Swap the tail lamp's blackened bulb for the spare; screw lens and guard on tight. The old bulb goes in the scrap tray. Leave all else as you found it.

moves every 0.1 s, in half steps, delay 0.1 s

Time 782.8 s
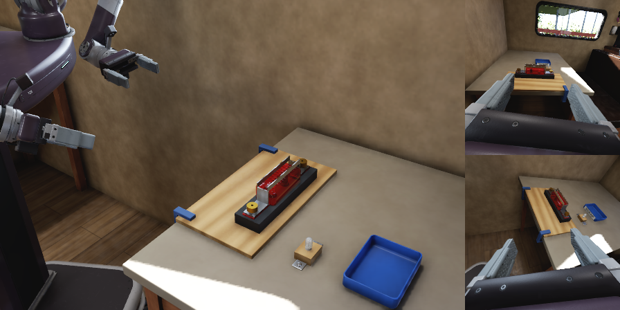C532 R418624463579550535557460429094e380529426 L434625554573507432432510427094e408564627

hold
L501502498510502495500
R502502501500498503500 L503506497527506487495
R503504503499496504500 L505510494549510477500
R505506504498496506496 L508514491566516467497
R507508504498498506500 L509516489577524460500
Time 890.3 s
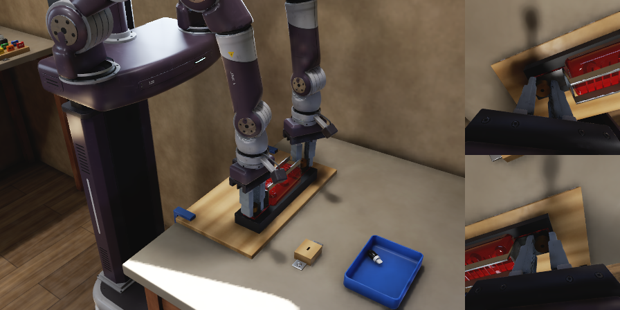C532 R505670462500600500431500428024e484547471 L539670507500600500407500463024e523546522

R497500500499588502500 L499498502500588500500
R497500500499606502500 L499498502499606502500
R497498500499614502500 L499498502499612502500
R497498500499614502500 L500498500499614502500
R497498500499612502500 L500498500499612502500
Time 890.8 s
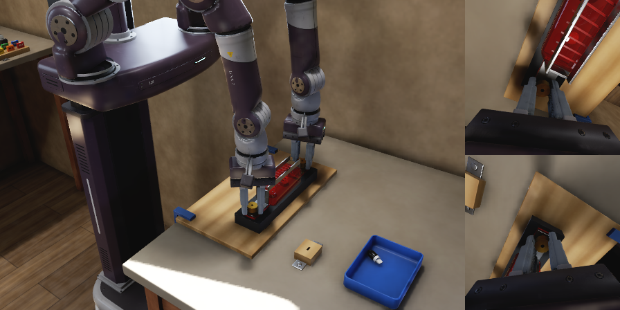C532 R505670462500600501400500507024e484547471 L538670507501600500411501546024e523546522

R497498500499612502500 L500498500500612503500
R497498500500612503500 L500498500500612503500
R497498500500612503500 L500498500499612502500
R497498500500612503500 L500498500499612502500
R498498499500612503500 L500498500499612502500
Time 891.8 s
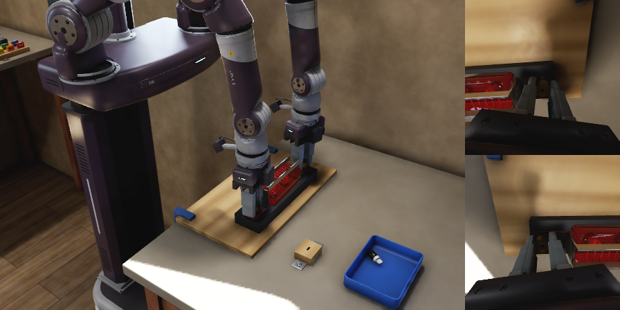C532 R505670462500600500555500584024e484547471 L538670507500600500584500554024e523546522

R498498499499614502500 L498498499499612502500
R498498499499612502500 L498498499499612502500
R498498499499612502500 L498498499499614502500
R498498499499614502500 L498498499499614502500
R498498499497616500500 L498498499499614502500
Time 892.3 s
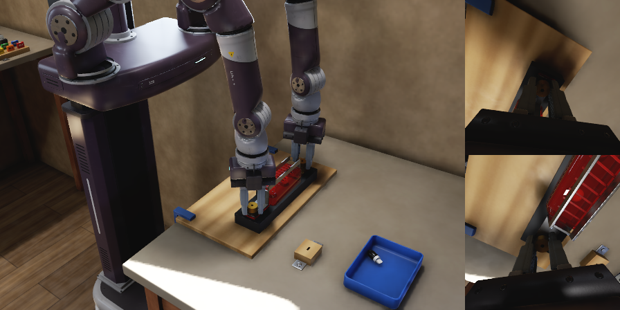C532 R505670462500600500600500496024e484547471 L539670507500600500589500455025e523546522

R497498500497614500500 L500498500499614502500
R499498502500614500500 L500498500499614502500
R499498502500612500500 L500498500499614502500
R500498500499612502500 L500498500499612502500
R500498500499600502500 L500498500499600502500
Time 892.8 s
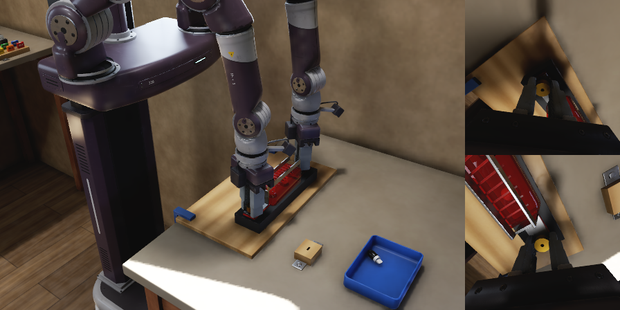C532 R505670462500600500546500411025e484547471 L539670507500600500507500400025e523546522

R500498500500584500500 L498498499500584500500
R498498499498550499500 L497498500500548500500
R498498499498518499500
L499498502500506500500
hold
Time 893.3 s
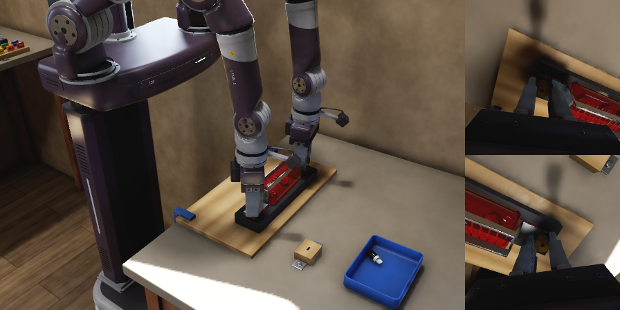C532 R505670462500600500499500400024e484547471 L539670507500600500460500409024e523546522

hold
R498498499500510500500
R498498499500520500500
R498498499500516500500
hold
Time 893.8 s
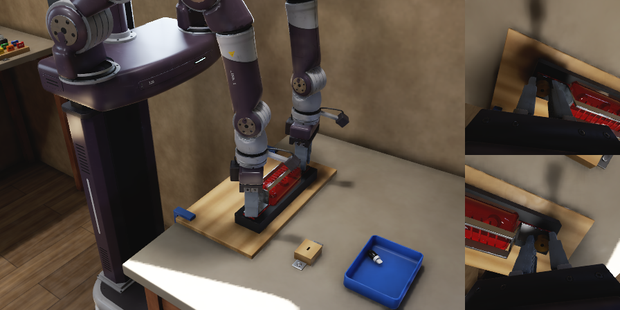C532 R504670462500600500491500400024e484547471 L539670507500600500459500409024e523546522

hold
R501498498500502500514 L497498500500500500514
hold
hold
hold
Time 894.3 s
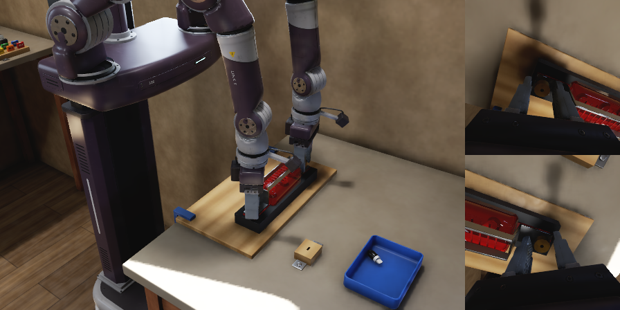C532 R505670462499600500489500401038e484547471 L539670507500600500459500409038e523546522

R496498502498500499500 L500496500498502499500
R499490502497500492500 L500490500495500493500
R501480498495502485503 L500482500489498488500
R501474498493502481500 L501474498485498484503
R501472498490502478500 L503470500483498483500
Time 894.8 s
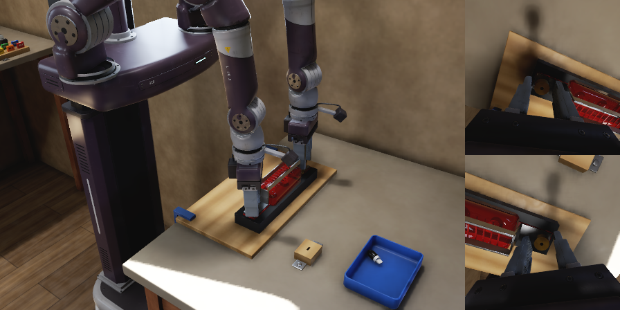C532 R505667462507600497488498401041e483545471 L539668506506600495459497409038e522544523

R501470496488500477504 L503470500483498483504
R498472496490500478500 L502474501483498483500
R495474496493502481500 L502476504485498484500
R494474498492502482500 L497478503485498487500
R494472498490502481506 L497476503486498485506
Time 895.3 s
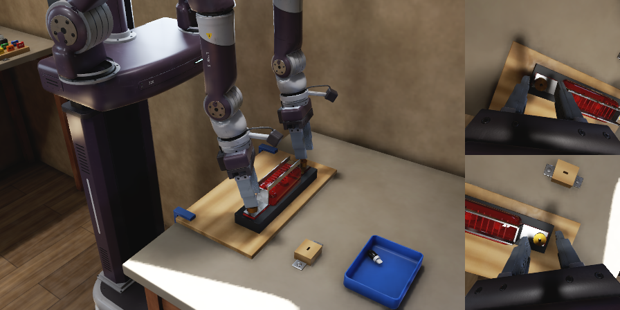C532 R505660461527596489486493401045e478538472 L540660507521596480460490409045e518538528

R487464497488502474500 L502466513481496479500
R480456493486502467506 L503456521477494472506
R476456495485502468500 L499454526477496472500
R476460495487502473503 L498460527481496476503
R480470496491502479500 L499472520486498483500
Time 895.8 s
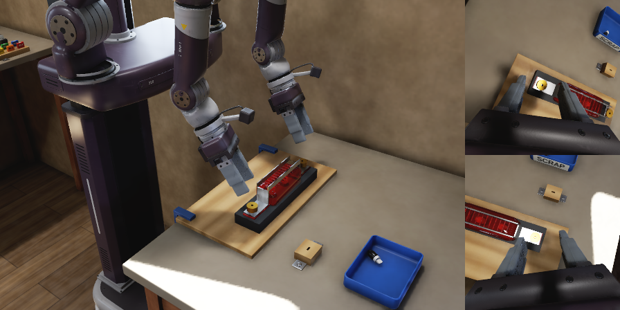C532 R501650460550584478482486403060e472533473 L540650511541584464460481410060e515533533

R484482497493502486500 L498482514489498488500
R490492496 L501490508
R496496499500500497500
Re483498507 L499498502e449500543
Re483500507
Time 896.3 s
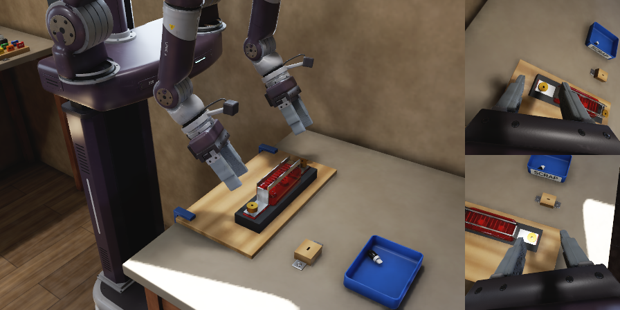C532 R498647459557579475479485403060e470533472 L540647514547579460460479411060e514533536

hold
hold
hold
hold
hold
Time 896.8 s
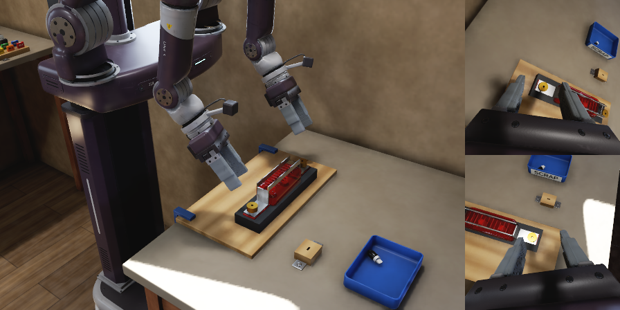C532 R498647459557579475479485403060e468533473 L540647514547579460460479411060e507533542

hold
hold
hold
hold
R500500500
hold
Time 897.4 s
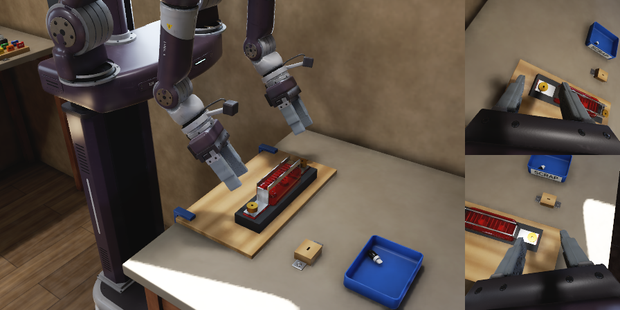C532 R498647459557579475479485403060e468533473 L540647514547579460460479411060e507533542

hold
hold
hold
hold
hold
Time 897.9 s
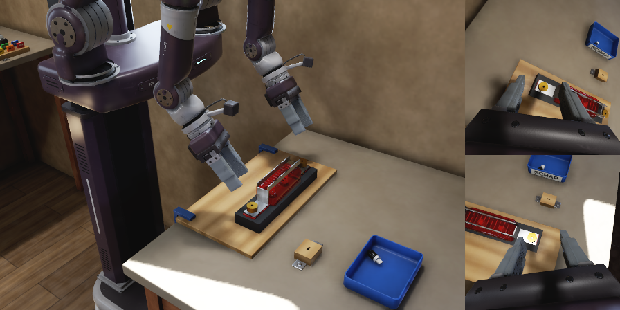C532 R498647459557579475479485403060e468533473 L540647514547579460460479411060e507533542

hold
hold
hold
hold
hold
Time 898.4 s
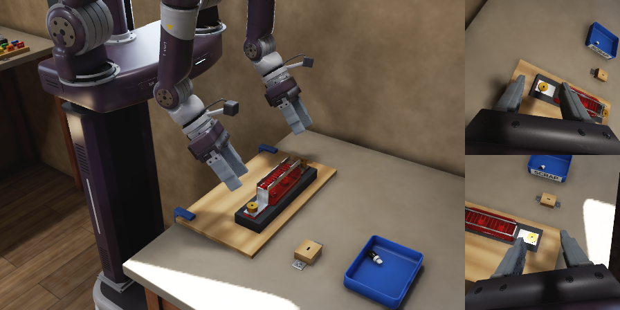C532 R499647459557579475479485403060e468533473 L540647514547579460460479411060e507533542

done
